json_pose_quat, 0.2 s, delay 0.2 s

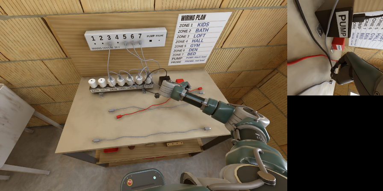R 506 -352 33, -29 -69 -66, 92 -39 -1, 1, tips 15 35 124, 16 59 126, 6 44 70, -10 40 62, -21 39 56. Base. Head -9 52. Camera 128 -16 582, 60 -9 -79, -15 -99 0
{"arm": {"position": [0.506, -0.352, 0.033], "rotation": [0.226, 0.758, 0.505, -0.345], "gripper": 0.001, "thumb": [0.015, 0.035, 0.124], "index": [0.016, 0.059, 0.126], "middle": [0.006, 0.044, 0.070], "ring": [-0.010, 0.040, 0.062], "little": [-0.021, 0.039, 0.056]}, "base": [0.000, 0.000, 0.000], "head": [-0.152, 0.910]}

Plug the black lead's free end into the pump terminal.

{"arm": {"position": [0.514, -0.329, 0.107], "rotation": [0.255, 0.711, 0.571, -0.323], "gripper": 0.000, "thumb": [0.016, 0.041, 0.123], "index": [0.017, 0.051, 0.124], "middle": [0.006, 0.044, 0.066], "ring": [-0.010, 0.041, 0.058], "little": [-0.021, 0.041, 0.052]}, "head": [-0.153, 0.909]}
